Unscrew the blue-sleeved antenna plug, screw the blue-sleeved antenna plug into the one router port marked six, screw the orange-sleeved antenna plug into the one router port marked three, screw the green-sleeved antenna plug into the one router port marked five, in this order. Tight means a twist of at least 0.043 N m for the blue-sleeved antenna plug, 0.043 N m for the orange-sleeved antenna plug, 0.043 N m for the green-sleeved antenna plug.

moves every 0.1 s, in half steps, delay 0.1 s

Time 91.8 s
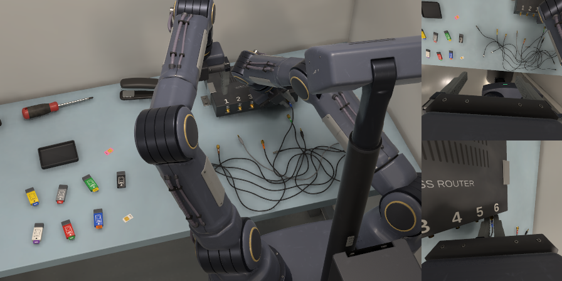C548 R557854600549584523582446521007e563759531 L495776530500600500597500524110e484720452

R499500498489500539500
R499500498490500541500
R499500498490500541500
R499498498491500538500
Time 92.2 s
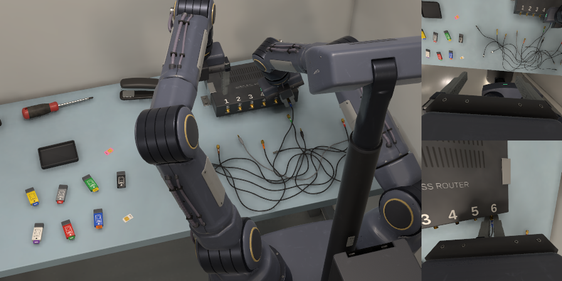C548 R557854600523596516594474524007e578752535 L495776530500600500597500524110e484721452

R499498498491500538500
R499498498489500539500
R499498498489500539500
R499498498491500538500
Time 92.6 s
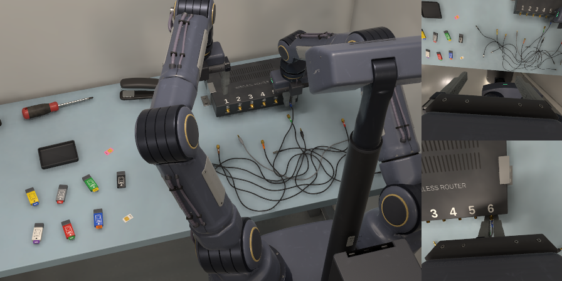C548 R556854599494599509597503524007e594751539 L495776530500600500597500524110e484721452

R499498498491500538500
R499498498489500539500
R499498498490500535500
R501498497495500523500
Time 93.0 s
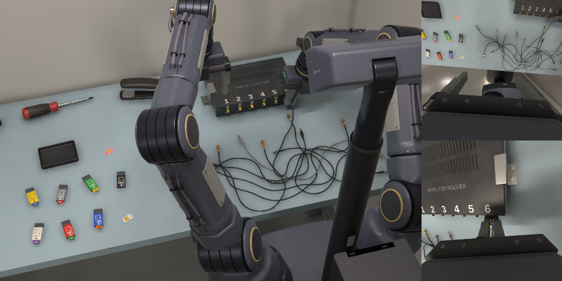C548 R556854599467594502592532523007e610755543 L495776530500600500597500524110e484721452

hold
hold
hold
R501498497500500500500
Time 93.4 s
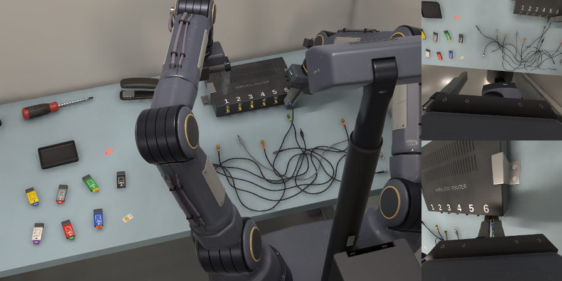C548 R556854599460592501590538523007e612755543 L495776530500600500597500524110e484721452

R501498497500500500510
R501498497501500497509
R501498497503500491500
R501500497506500479500
R502498499507500468500
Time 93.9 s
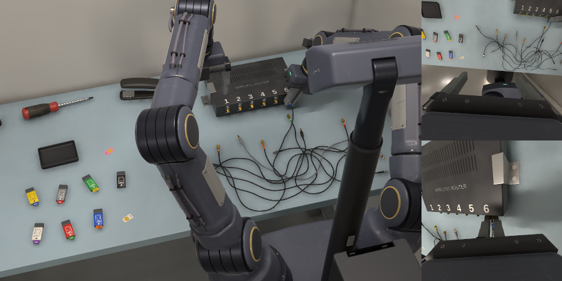C548 R556854599464593502591534523016e609754542 L495776530500600500597500524110e484721452

R502498499509500462500
R502498499511500461500
R501500497510500459500
R502498499510500459500
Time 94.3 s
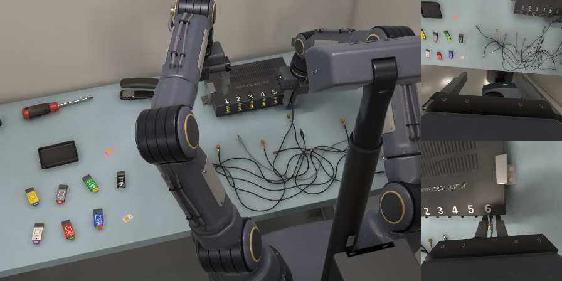C548 R556854599490599508597508524016e593751538 L495776530500600500597500524110e484721452

R502498499510500459500
R504498499511500461500
R504498499511500461500
R503498497510500459500
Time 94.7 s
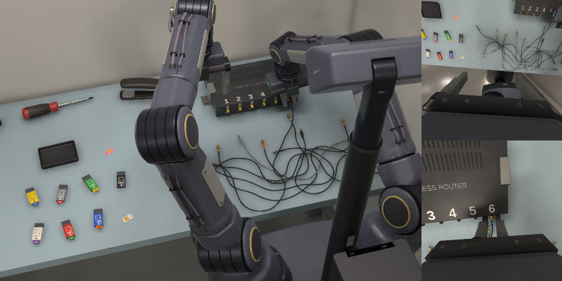C548 R557854600518597515595479524016e577753534 L495776530500600500597500524110e484721452

R501498497510500459500
R502500499511500461500
R504500499511500461500
R504498499509500468484
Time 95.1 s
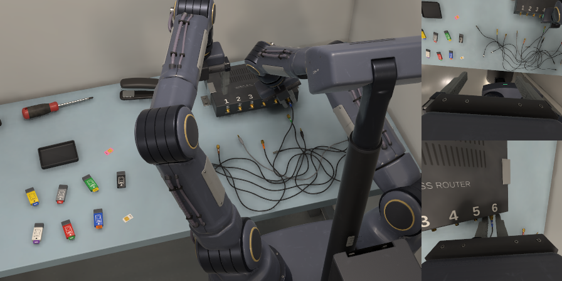C548 R557854600545587522585451521016e562760530 L495776530500600500597500524110e484721452

R502498499504500480500
R502498499500500500500
R501500497495500523500
R501498497492500536500
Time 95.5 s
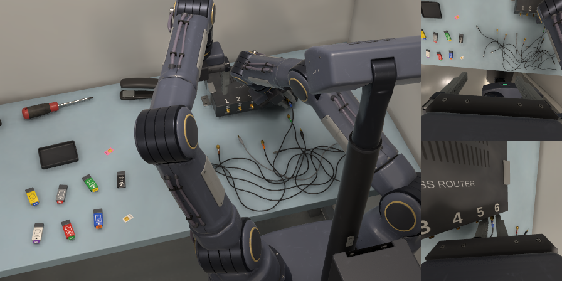C548 R557854600552582524580443520012e561761530 L495776530500600500597500524110e484721452

R501500497490500541500
R501500497489500539500
R501500497490500541500
R501500497489500539500
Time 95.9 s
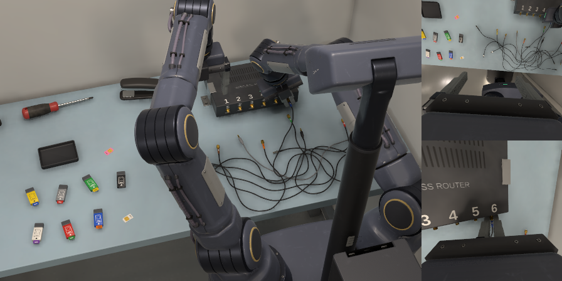C548 R557854600526595517593470523007e576753534 L495776530500600500597500524110e484721452

R501500497489500539500
R501500496489500539500
R501500496491500538500
R501500496489500539500
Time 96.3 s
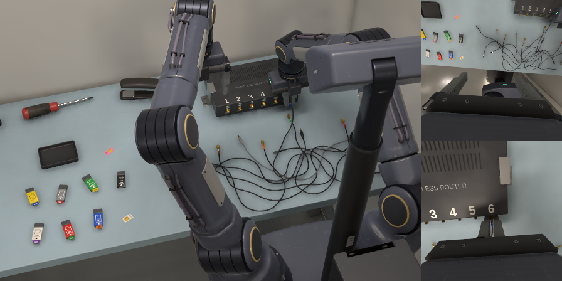C548 R556854600498599510597500525007e592751538 L495776530500600500597500524110e484721452

R501500496489500537500
R501500496489500537500
R501500496491500538500
R501498497493500530500
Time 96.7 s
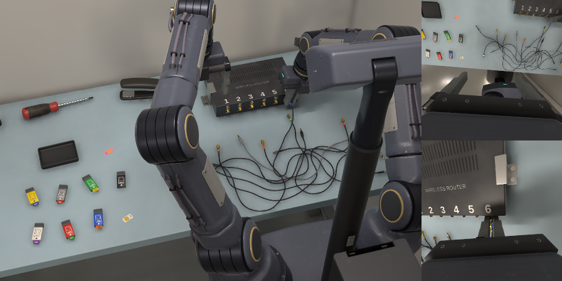C548 R556854599470595503593529523007e609754542 L495776530500600500597500524110e484721452

R501498497496500514500
hold
R501498497500500500500
hold
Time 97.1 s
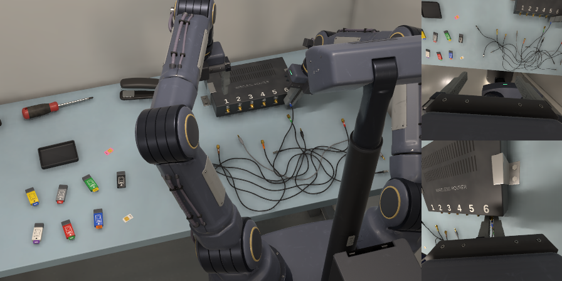C548 R556854599460592501590538523007e612755543 L495776530500600500597500524110e484721452

R501498497500500500510
R501498497499500498509
R501500497501500491500
R501500497505500477500
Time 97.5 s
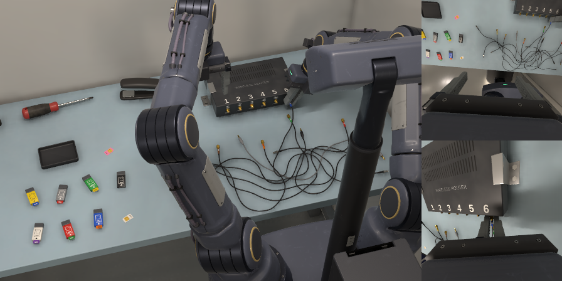C548 R556854599461592501590538522017e611755543 L495776530500600500597500524110e484721452

R501500497509500468500
R501498497509500463500
R501498497511500461500
R502498499511500461500
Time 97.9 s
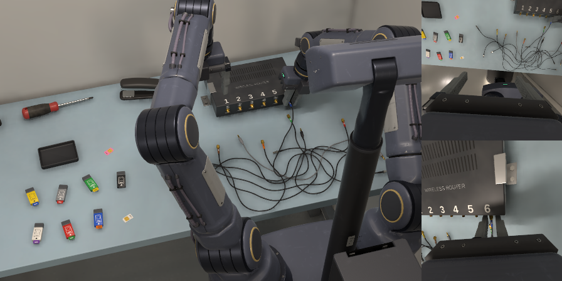C548 R556854599483598506596515524016e597751539 L495776530500600500597500524110e484721452

R502498499510500459500
R504498499510500459500
R501498497511500461500
R502498499511500461500
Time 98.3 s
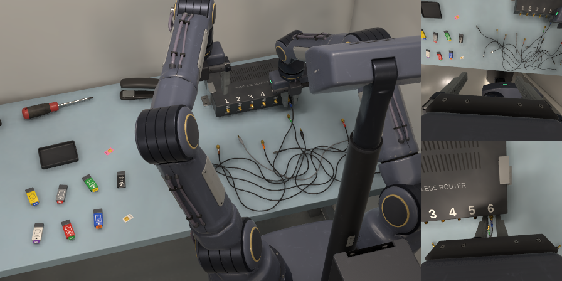C548 R557854599511598513596486524016e580752535 L495776530500600500597500524110e484721452

R502498499510500459500
R502498499511500461500
R504498499511500461500
R504498499511500461500
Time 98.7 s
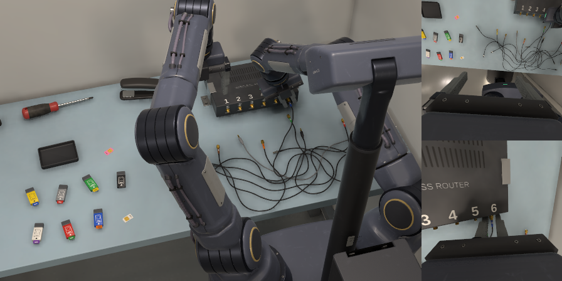C548 R557854600538590520588457522016e565758531 L495776530500600500597500524110e484721452

R503500497509500468484
R501500497504500480500
R502498499500500500500
R502498499494500521500
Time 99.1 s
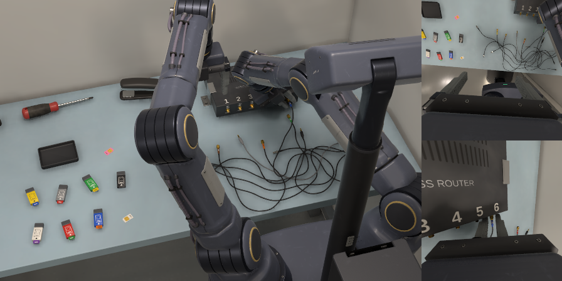C548 R557854600555580524578441520016e559763529 L495776530500600500597500524110e484721452

R501498497491500537500
R501500497490500541500
R501500497490500541500
R499500498490500541500
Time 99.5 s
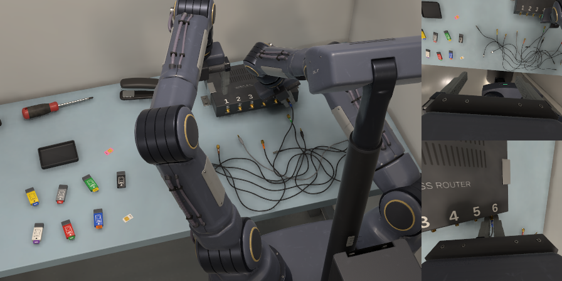C548 R557854600533592519590463523007e572754533 L495776530500600500597500524110e484721452

R499500498489500539500
R499498498489500539500
R499500498491500538500
R499498498491500538500
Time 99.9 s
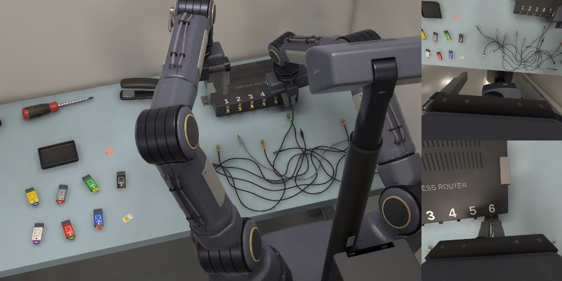C548 R556854599505599512597492524007e587751537 L495776530500600500597500524110e484721452

R499500498489500539500
R501500497489500539500
R501498497491500538500
R501498497491500538500
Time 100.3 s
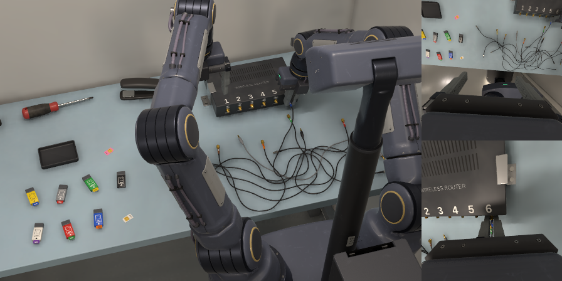C548 R556854599476597505595522524007e604753541 L495776530500600500597500524110e484721452

R501498497493500530500
R501498497497500516500
hold
hold
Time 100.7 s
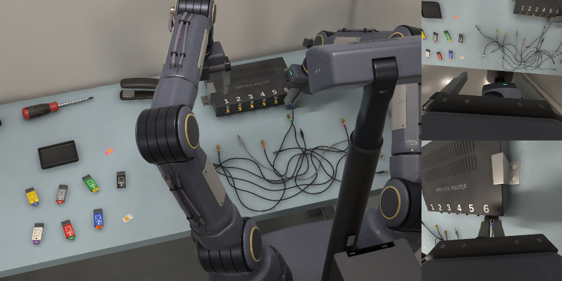C548 R556854599460592501589539523007e612755543 L495776530500600500597500524110e484721452

hold
R501498497499500498510
R501498497501500496509
R501500497503500484500
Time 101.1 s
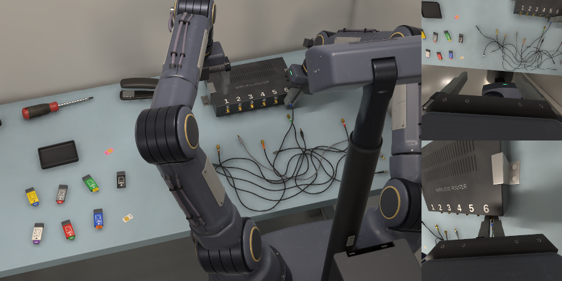C548 R556854599461592501590538522010e611755543 L495776530500600500597500524110e484721452

R501500497508500472500
R499498498509500463500
R502498499511500461500
R502498499510500459500
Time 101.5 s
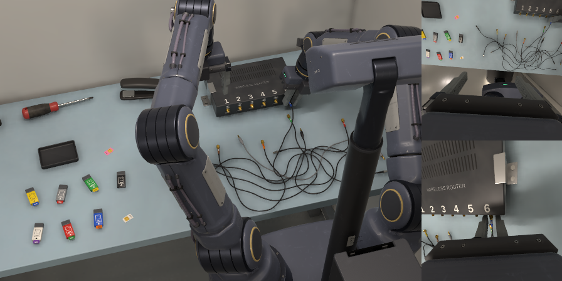C548 R556854599480598506595518524016e598751540 L495776530500600500597500524110e484721452

R502500499510500459500
R502498499510500459500
R504498499510500459500
R503498497511500461500
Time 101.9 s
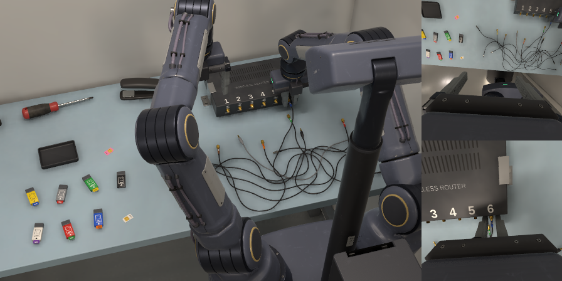C548 R556854600509599513596488524016e581752535 L495776530500600500597500524110e484721452

R503498497511500461500
R502498499510500459500
R502498499510500459500
R504500499511500461500
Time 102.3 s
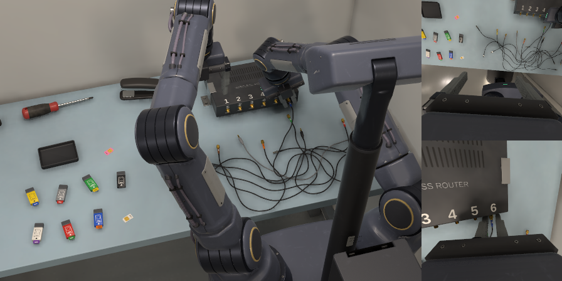C548 R557854600537591519589460522016e566757531 L495776530500600500597500524110e484721452

R503498497509500463500
R501498497507500475500
R502498499
hold
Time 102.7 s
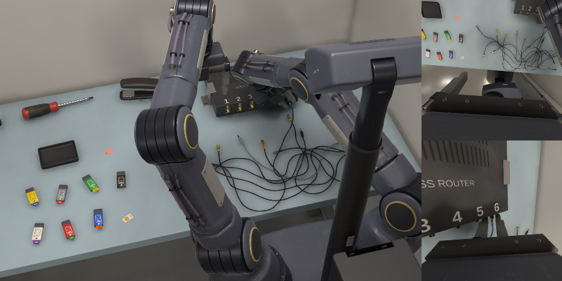C548 R557854599555580524578440520016e558763529 L495776530500600500597500524110e484721452

R504498499500500500484
hold
hold
hold
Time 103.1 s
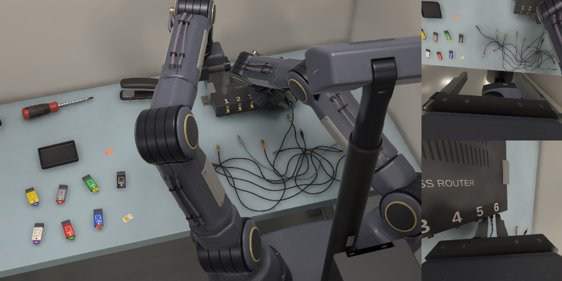C548 R557854600555580524578440520011e558763529 L495776530500600500597500524110e484721452

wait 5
R502500499
R504500499
hold
hold
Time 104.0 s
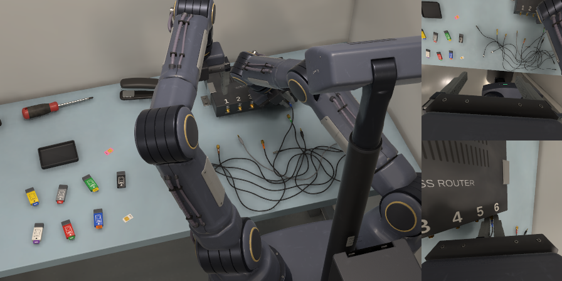C548 R557854600555580524578440520007e558763529 L495776529500600500597500524110e484720452

R504500499497500511500
R502500499496500520500
R502500499493500525500
R502500499493500525500
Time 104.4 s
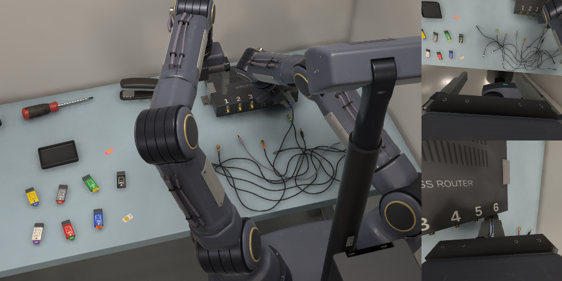C548 R557854600546586522584450521007e563759530 L495776529500600500597500524110e484721452

R502500499493500525500
R502500499493500525500
R502500499494500527500
R502500499494500527500
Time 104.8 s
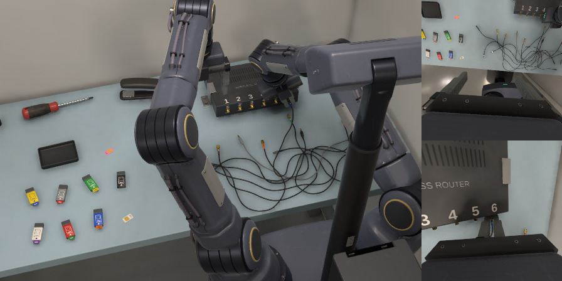C548 R557854599530594518591467523008e572754533 L495776530500600500597500524110e484721452

R502498499494500527500
R502498499495500523500
R502498499497500516500
hold
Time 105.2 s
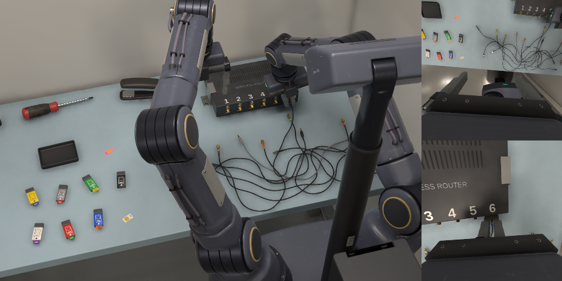C548 R556854599514598514595482524008e580752535 L495776530500600500597500524110e484721452

hold
R502496499500502500510
R502496499500500500508
hold
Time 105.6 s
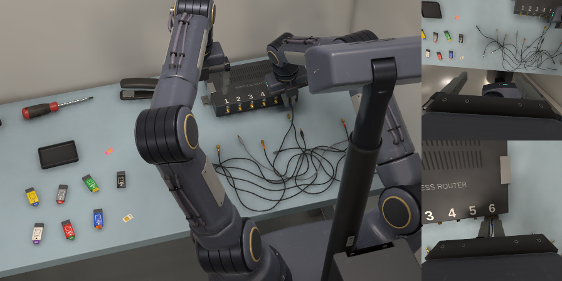C548 R556854599514598514596483524008e580752535 L495776530500600500597500524110e484721452

hold
R502498499
hold
R501498497
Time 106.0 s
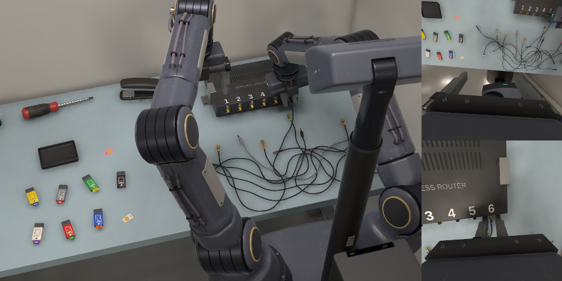C548 R557854600514598514595483524016e580752535 L495776530500600500597500524110e484721452

R498486494
R495472491
R486462475499504503500
R474462456495506506500
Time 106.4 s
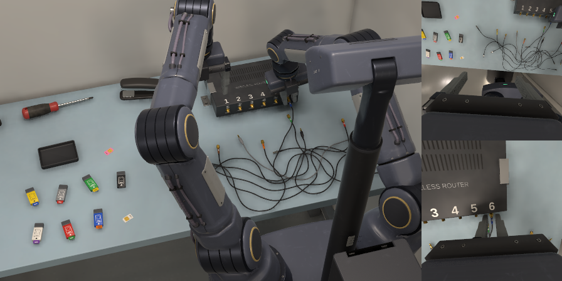C548 R555849598514598513596483523016e581749533 L495776530500600500597500524110e484721452

R460472433492508509500
R453486416491510511500
R448496409489512512500
R449502411489512512500
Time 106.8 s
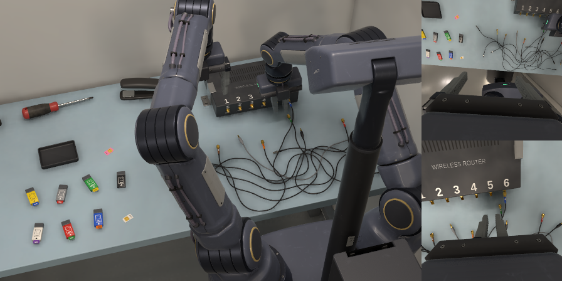C548 R546846582507600507598492517016e581742527 L495776529500600500597500524110e484721452

R454506420491510511500
R461508429490508509500
R471506448494506506500
R481502466495504504500
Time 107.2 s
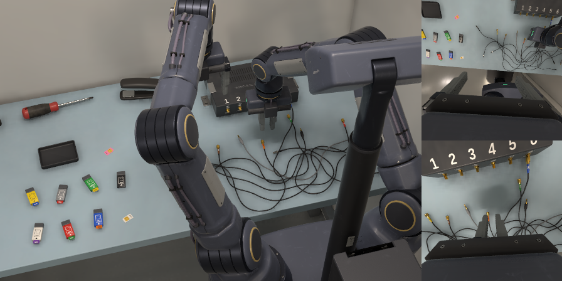C548 R537848568501600501599499512016e579740523 L495776530500600500597500524110e484721452

R490500482
hold
R502500499501500502500
hold
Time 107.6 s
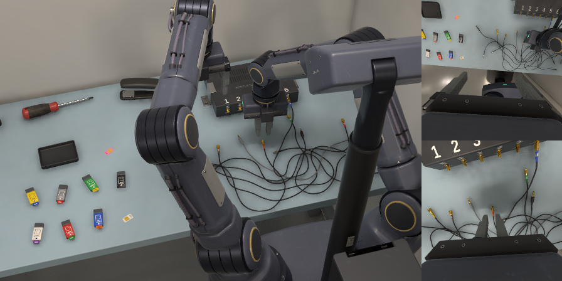C548 R536848566500600500599500511016e579740522 L495776530500600500597500524110e484721452

hold
R504514499500498500500
R504530501500496500500
R505546503500496500500
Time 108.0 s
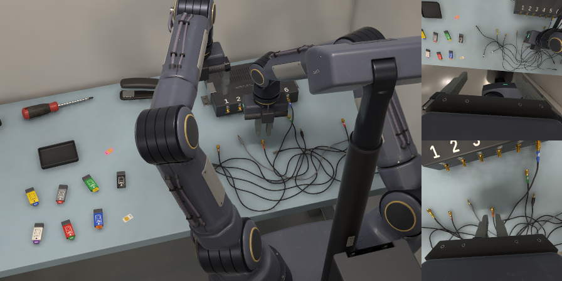C548 R536851566500600500599500512016e578741524 L495776530500600500597500524110e484721452

R503550503500496500500
R503540501
R502526499
R501512497
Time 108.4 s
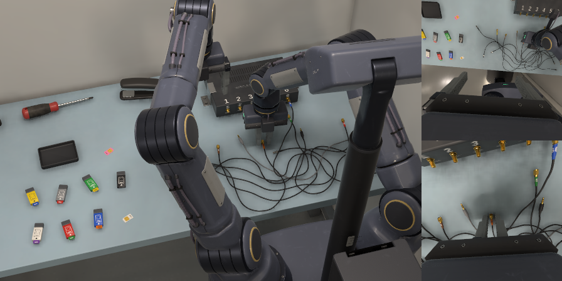C548 R536859567500600500599500514016e576745527 L495776530500600500597500524110e484721452

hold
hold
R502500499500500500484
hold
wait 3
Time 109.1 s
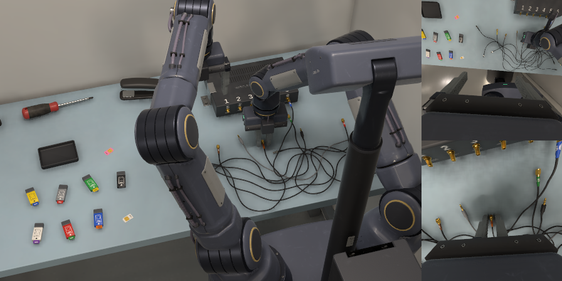C548 R537860567500600500599500514011e576746527 L495776529500600500597500524110e484721452

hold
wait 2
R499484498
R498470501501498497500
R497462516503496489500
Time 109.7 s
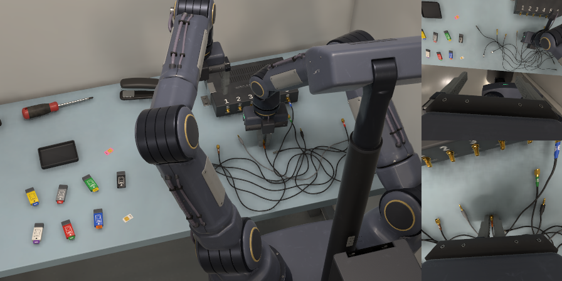C548 R536858567500600500599500514008e576744526 L495776530500600500597500524110e484721452

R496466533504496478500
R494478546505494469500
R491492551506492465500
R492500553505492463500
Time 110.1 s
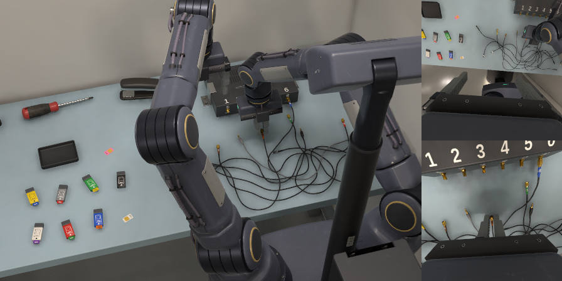C548 R535852574517599503597483517008e566750526 L495776530500600500597500524110e484721452

R492500553506494465500
R492500553507494468500
R492502553506494473500
R493504544503496482500
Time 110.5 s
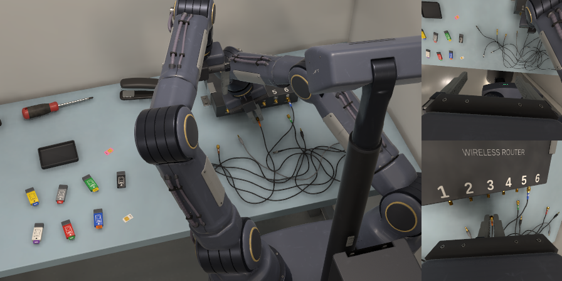C548 R533853586540591507589460521008e555767529 L495776530500600500597500524110e484721452

R496504533502498493500
R499502517
hold
hold
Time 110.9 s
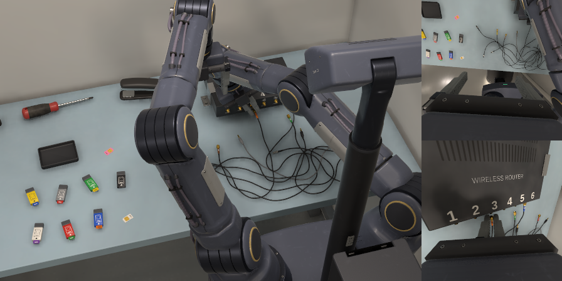C548 R532853591545589508586455521008e554773531 L495776530500600500597500524110e484721452

hold
hold
hold
hold
